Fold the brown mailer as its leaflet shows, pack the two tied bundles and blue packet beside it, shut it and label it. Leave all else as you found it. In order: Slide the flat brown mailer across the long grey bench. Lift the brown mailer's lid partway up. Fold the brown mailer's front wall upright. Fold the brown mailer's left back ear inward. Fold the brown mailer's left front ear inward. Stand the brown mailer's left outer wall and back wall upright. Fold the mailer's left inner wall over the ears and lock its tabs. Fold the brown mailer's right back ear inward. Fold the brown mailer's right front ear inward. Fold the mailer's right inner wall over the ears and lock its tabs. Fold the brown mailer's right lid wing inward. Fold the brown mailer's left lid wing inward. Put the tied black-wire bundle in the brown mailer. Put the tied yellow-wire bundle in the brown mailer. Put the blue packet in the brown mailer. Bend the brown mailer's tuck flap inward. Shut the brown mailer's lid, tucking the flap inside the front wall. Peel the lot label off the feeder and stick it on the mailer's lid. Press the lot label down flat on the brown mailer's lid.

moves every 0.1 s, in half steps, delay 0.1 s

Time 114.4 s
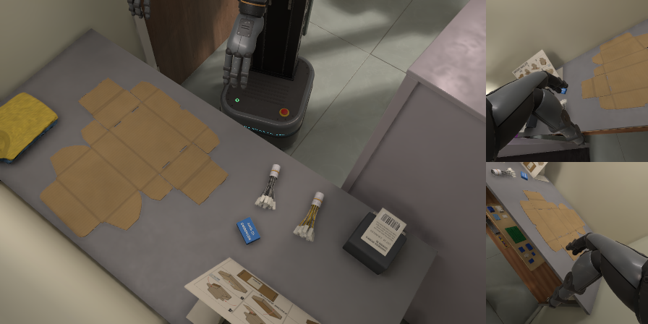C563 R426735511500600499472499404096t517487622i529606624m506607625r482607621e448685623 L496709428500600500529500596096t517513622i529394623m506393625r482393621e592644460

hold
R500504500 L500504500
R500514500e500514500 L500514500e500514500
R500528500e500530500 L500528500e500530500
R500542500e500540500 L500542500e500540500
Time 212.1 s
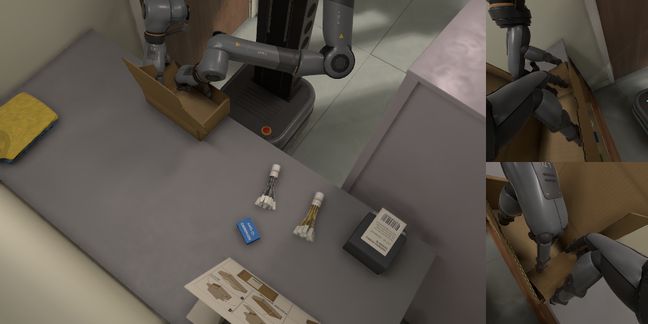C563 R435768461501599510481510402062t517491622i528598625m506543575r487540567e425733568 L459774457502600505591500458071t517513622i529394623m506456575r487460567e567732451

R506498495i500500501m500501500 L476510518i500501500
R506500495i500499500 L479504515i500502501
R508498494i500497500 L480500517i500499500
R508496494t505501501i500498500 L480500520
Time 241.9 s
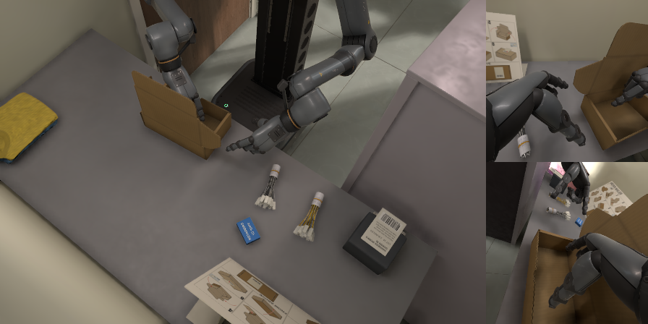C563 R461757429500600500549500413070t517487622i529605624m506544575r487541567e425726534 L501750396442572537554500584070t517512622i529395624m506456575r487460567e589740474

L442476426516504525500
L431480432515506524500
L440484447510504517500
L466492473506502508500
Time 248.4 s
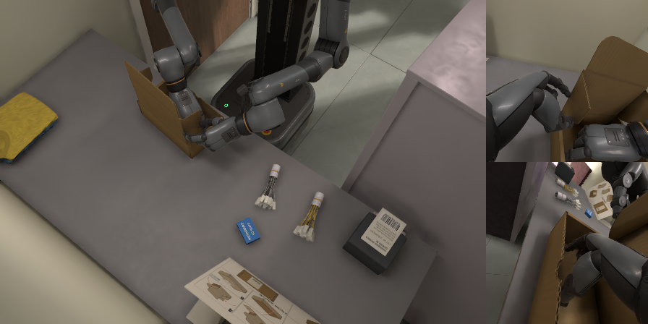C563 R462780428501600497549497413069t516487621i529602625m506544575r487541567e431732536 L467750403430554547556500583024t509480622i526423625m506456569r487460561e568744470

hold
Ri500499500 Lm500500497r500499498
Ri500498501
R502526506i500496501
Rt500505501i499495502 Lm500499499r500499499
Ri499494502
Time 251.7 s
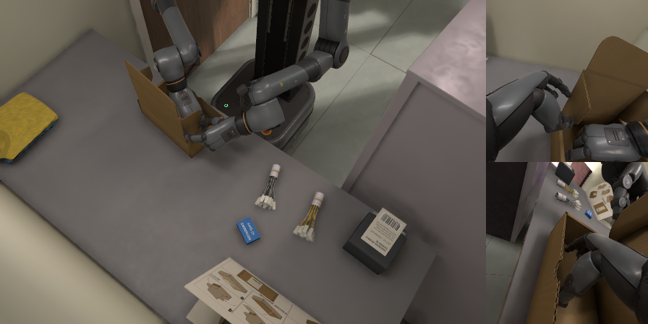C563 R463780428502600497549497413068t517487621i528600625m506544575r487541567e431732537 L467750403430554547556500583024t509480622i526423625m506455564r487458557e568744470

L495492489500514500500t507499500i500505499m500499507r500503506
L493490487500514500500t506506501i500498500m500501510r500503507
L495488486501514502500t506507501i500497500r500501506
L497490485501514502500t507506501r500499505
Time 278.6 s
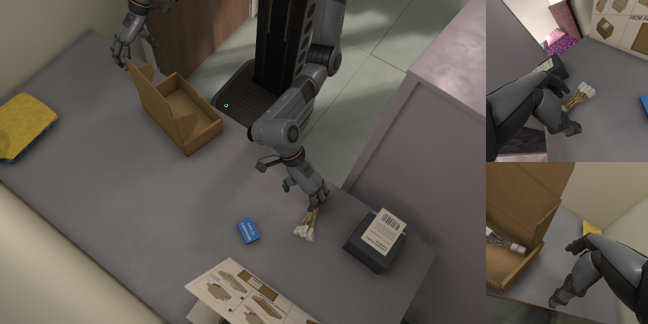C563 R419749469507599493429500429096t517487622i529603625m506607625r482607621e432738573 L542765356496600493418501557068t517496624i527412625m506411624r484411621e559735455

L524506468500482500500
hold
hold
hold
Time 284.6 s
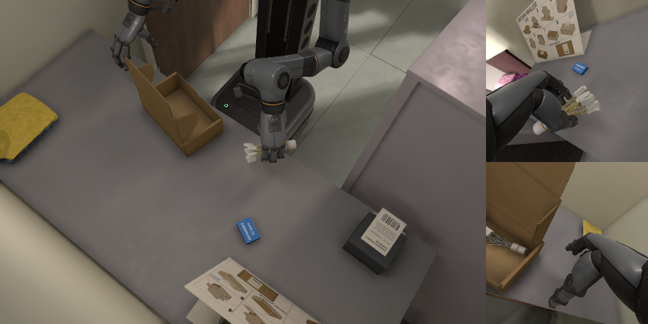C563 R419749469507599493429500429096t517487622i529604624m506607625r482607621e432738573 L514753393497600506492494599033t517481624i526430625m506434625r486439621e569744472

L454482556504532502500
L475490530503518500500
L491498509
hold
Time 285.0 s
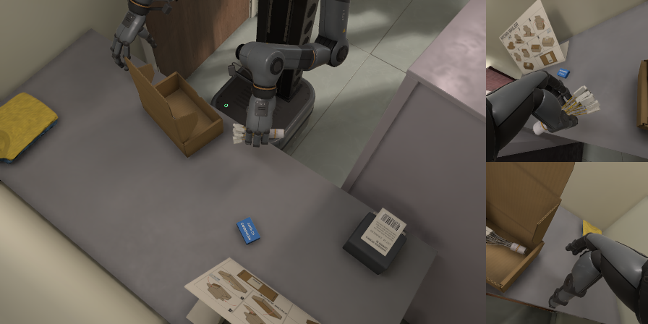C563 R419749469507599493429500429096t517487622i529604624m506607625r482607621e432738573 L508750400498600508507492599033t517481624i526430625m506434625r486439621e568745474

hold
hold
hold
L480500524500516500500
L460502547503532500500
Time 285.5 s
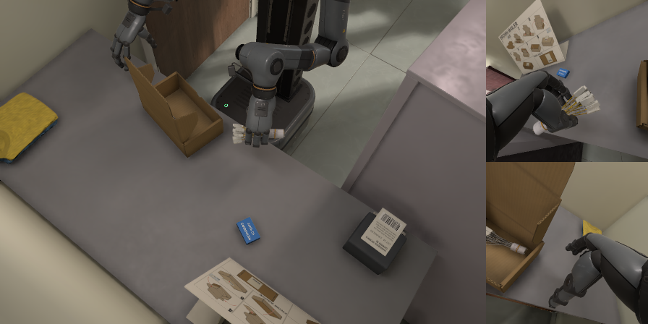C563 R419749469507599493429500429096t517487622i529604624m506607625r482607621e432738573 L507750401497600509508492599033t517481624i526430625m506434625r486439621e568745474

L452502557503538500500
L452500557503536500500
L452502557504536499500
L451502555504538499500e500500497
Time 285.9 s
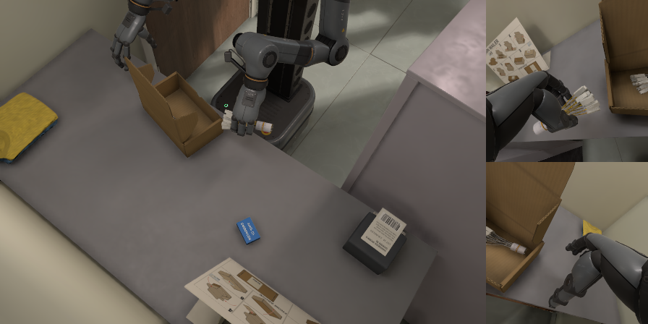C563 R419749469507599493429500429096t517487622i529604624m506607625r482607621e432738573 L499751411500599510531490594033t517481624i526430625m506434625r486439621e569746476

L451502555504538502500
L452502557504538502500
L451502555506536501500
L449500552503536500500t503470491
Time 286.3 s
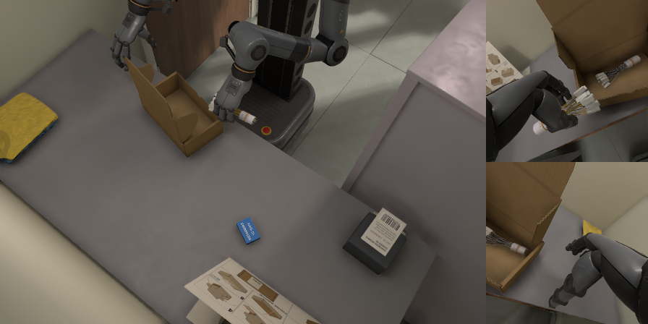C563 R419749469507599493429500429096t517487622i529604624m506607625r482607621e432738573 L488751423503599513556488582033t517481624i526430625m506434625r486439621e568746476

L442502547503532500500
L433504541503524500500
L415506529503512500500
L405510519
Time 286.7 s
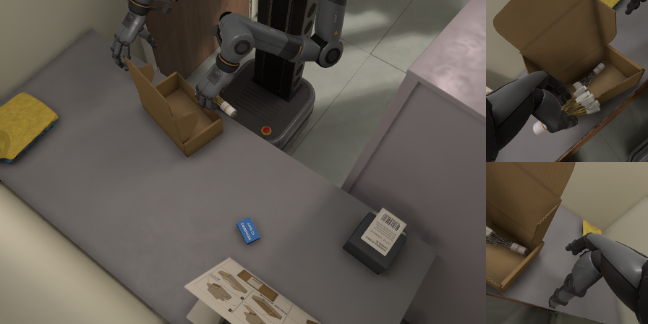C563 R419749469507599493429500429096t517487622i529604624m506607625r482607621e432738573 L476752434506599514573486566033t516481623i526430625m506434625r486439621e562745473

L412522512e448488479
L429538507e474484472
L458560501e500492483
L485580496
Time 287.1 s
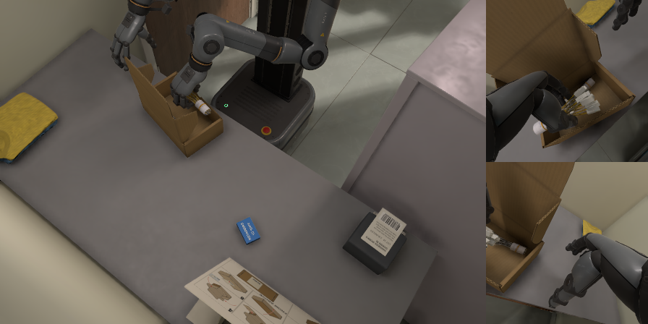C563 R418749469507599493429500429096t517487622i529604624m506607625r482607621e432738573 L456758437507599514575485565033t516481623i526430625m506434625r486439621e551742468

L499582496
L502572496
L500562497
L500550500
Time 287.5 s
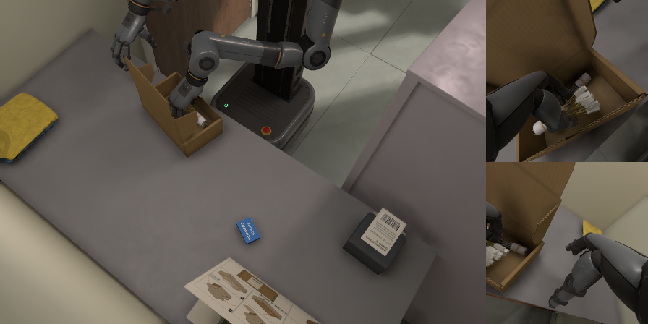C563 R419749469507599493429500429096t517487622i529604624m506607625r482607621e432738573 L455773436506599515574486565033t516481623i526430625m506434625r486439621e554744470

L504538502
hold
hold
hold
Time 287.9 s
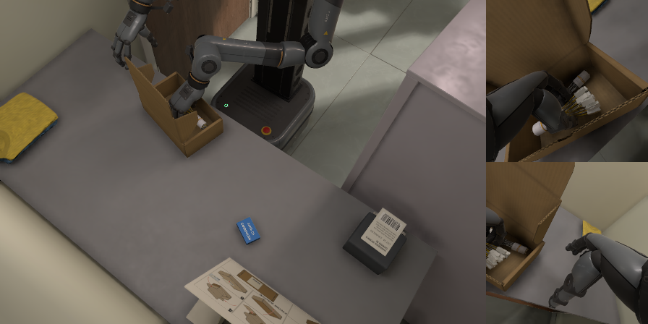C563 R419749470507599493429500429096t517487622i529604624m506607625r482607621e432738573 L455775436503599511575490566033t516483623i525432625m506437624r486441620e555744471

L506534501t502472494i499514496m500505498r500501500
Lt501488498i500506498m500502499
Lt500501500i500499500m500499500r500499500
Lm500498501r500498500
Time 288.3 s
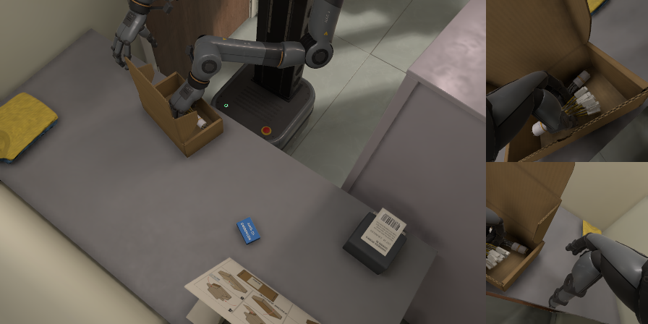C563 R419749470507599493429500429096t517487622i529604624m506607625r482607621e432738573 L455776436503599510575491566033t516484624i525432625m506437623r486441620e556744471

Lt500500499i500497500m500496501r500497500
Lt500500499i500497500m500495501r500495501
Lt500502500i501495500m500491502r499494501
Lt500505500i501490500m500481503r498479501
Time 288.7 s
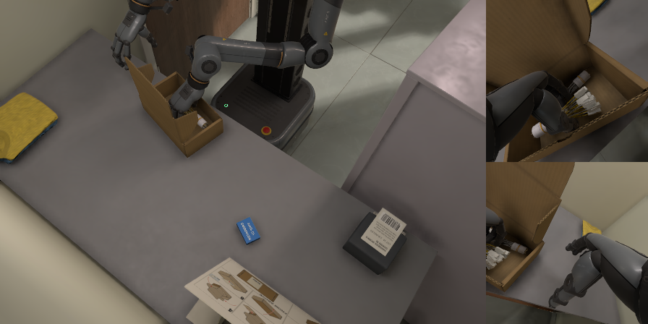C563 R419749470507599493429500429096t517487622i529604624m506607625r482607621e432738573 L455776436503599510575491566038t516488623i526430625m506438621r486441620e555744471

Lt500503501m500477504r498476501
Lt501500501m500476504r498476501
Lt501497501m500482503r498481500
Lm500491501
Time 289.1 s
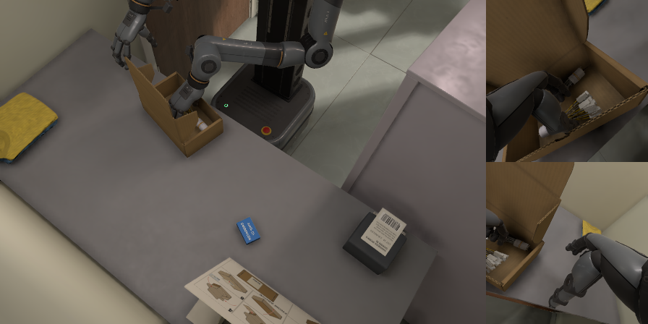C563 R419749470507599493429500429096t517487622i529604624m506607625r482607621e432738573 L455777437504599511575490566055t516491624i527420625m506419624r485421620e556744471

Lr499492500
Lt500502499m500496500r500495500
Lm500498500r500497500
Lt500505499m500499500r500498501
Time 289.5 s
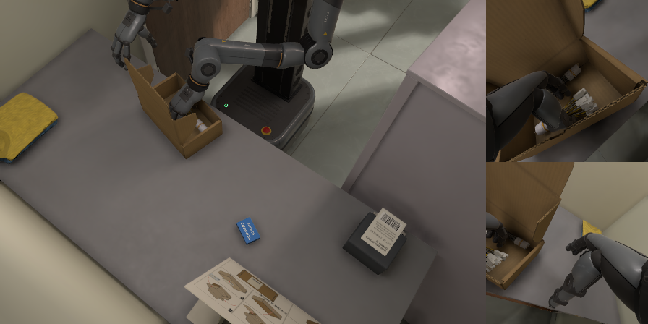C563 R419749470507599493429500429096t517487622i529604624m506607625r482607621e432738573 L455778437505599513575488565051t517484624i527420625m506414625r484416620e555744471

Lt500506500m500501500r500498501
Lt500507500m500501500r500499501
L503500498t500511500i500497500m500497500r500494500
L503462498t500518499i501491500m500490499r499488500
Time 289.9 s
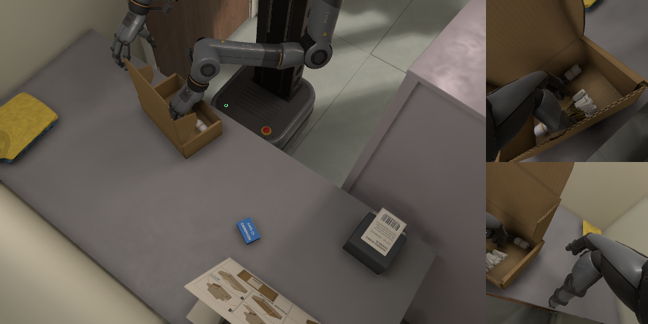C563 R419749469507599493429500429096t517487622i529604624m506607625r482607621e432738573 L455779436506599513574487565050t517485623i527420625m506417625r484418621e555744471

L503420500t500520499i501492500m500489499r499487499
L502398503m500494500
L512402506m500501500r500502500
L533426501t500498500m500504500r500505500
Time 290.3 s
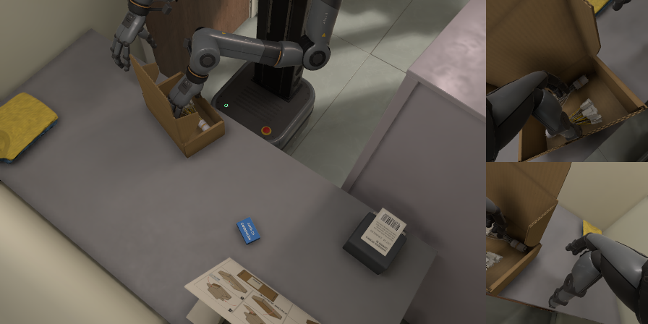C563 R419749469507599493429500429096t517487622i529604624m506607625r482607621e432738573 L455765436506599514574486566077t517502623i527412625m506407624r483405621e553743469

L556456496t500493501
L581482489t500492501
L593496485500502500500
L590502471497502500500
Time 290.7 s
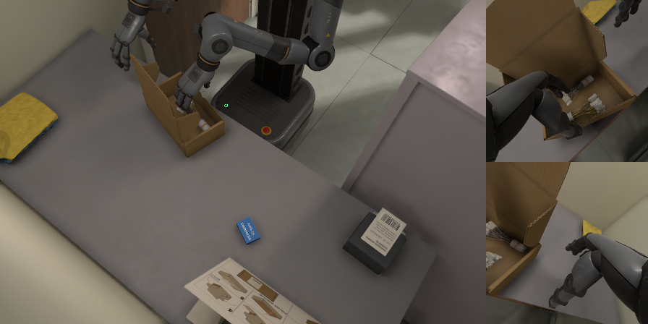C563 R418749469508599493429500429096t517487622i529604624m506607625r482607621e432738573 L467754436506599514574486566071t517498623i527411625m506410624r484410621e559743469

L580502454497504500500
L567500436494506499500
L561498424492506499500
L556498417490506500500
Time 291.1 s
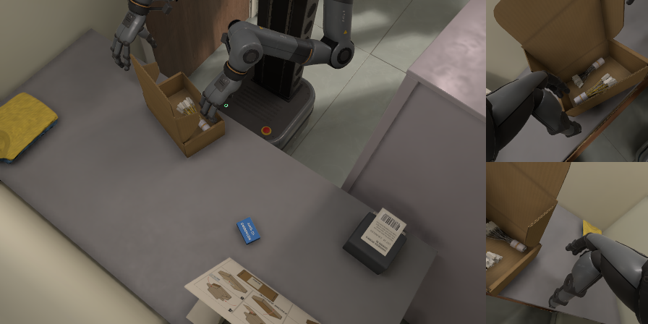C563 R419749469507599493429500429096t517487622i529604624m506607625r482607621e432738573 L484754426506599511576488564068t517496623i527411625m506411624r484410621e573743470

L555498416491508501500
L552500415491508501500
L549500415490506500500
L541504413490506500500
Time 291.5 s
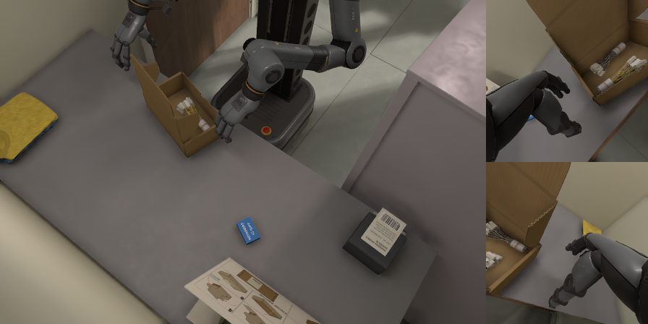C563 R419749469507599493429500429096t517487622i529604624m506607625r482607621e432738573 L497754406506600503580493559068t517496623i527411625m506411624r484410621e581738465

L531508411490508500500
L522512408491506501500
L516516407491506501500
L511520406490506500500
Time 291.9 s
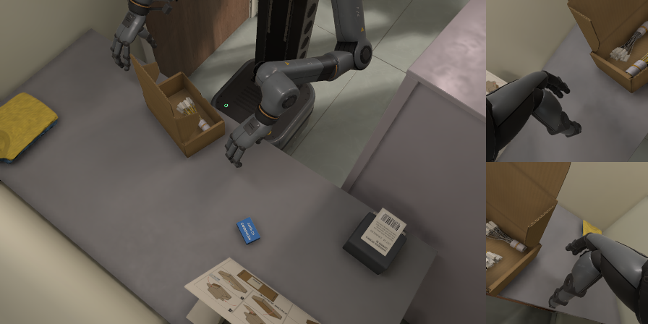C563 R419749469507599493429500429096t517487622i529604624m506607625r482607621e432738573 L503755389506600497583497556068t517496623i527411625m506411624r484410621e582735460

L505522405490506500500
L501522403491506501500
L501522403491506501500
L500522404490506500500
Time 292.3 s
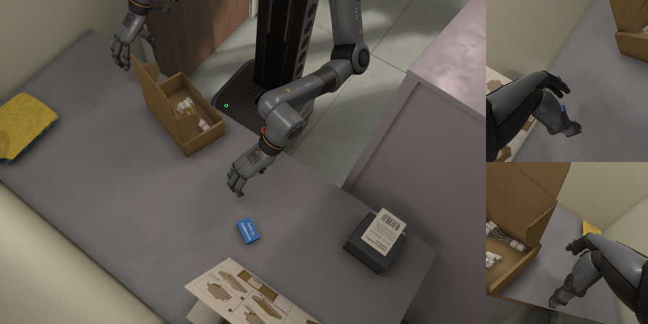C563 R419749469507599493429500429096t517487622i529604624m506607625r482607621e432738573 L505760368505599491585500552068t517496623i527411625m506411624r484410621e577730451

L500522404490508500500
L501522403488508501500
L501520413491506501500
L500514448493502500500
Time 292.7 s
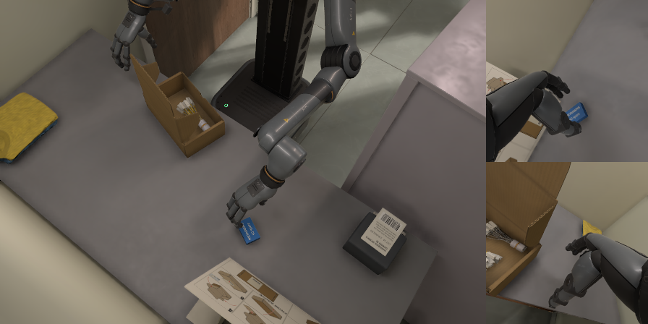C563 R419749469507599493429500429096t517487622i529604624m506607625r482607621e432738573 L505765346504599485588504547068t517496623i527411625m506411624r484410621e567722441

L498504484
hold
hold
hold
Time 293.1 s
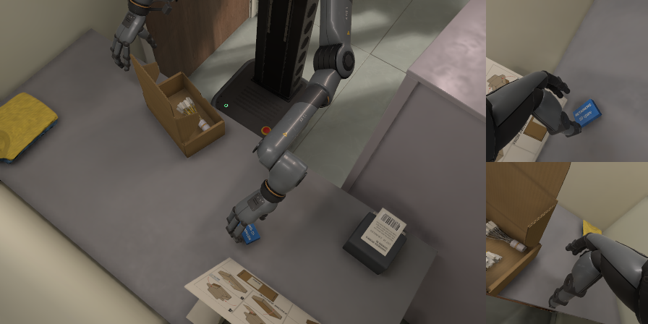C563 R419749469507599493429500429096t517487622i529604624m506607625r482607621e432738573 L505766340504598482589505546068t517496623i527411625m506411624r484410621e562718438

hold
L498502501
L498502501
hold
